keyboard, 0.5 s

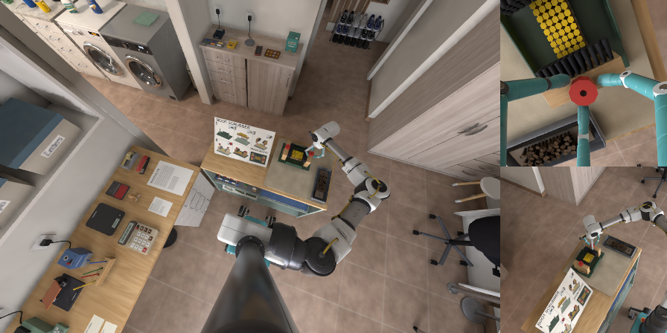R 424 1057 505, 0 100 0, 97 0 25, 40, tips 0 -26 199, 23 14 199, -23 13 199. Base. Camera 1186, 0 93 36, 100 0 0

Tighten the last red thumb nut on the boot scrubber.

> d1 r1 q60 z4 thumb 0 -1 1 middle -1 1 0
